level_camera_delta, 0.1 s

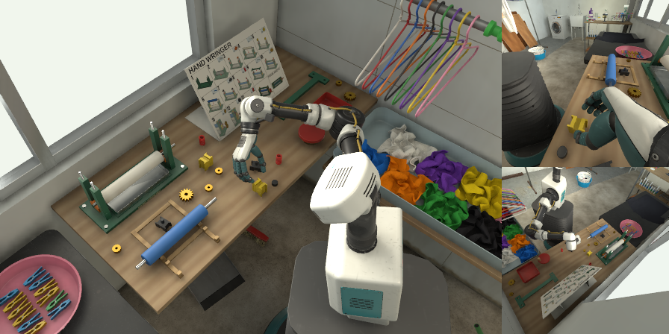R 19 1178 908, 41 82 -40, -70 0 -71, 44, tips 15 17 124, 21 77 125, 4 76 125, -13 77 122, -28 79 109. Base. Camera 1255, 0 78 62, 100 0 0

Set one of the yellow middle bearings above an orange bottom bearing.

R500506500500500500501t500500500i500500500m500499500r500500500l500500500 B500500500
